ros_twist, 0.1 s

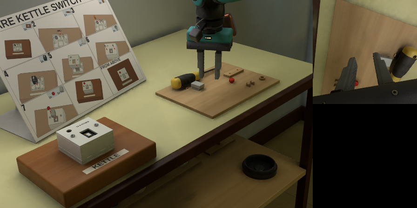R 649 -259 74, 0 1 -100, 88 47 0, 31. Camera -66 643 577, 64 -62 -46, -72 -70 -5

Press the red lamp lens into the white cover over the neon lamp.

twist: {linear: {x: 0.002, y: -0.185, z: -0.033}, angular: {x: 0.03, y: -0.02, z: 0.13}}
gripper: {position: 0.031}
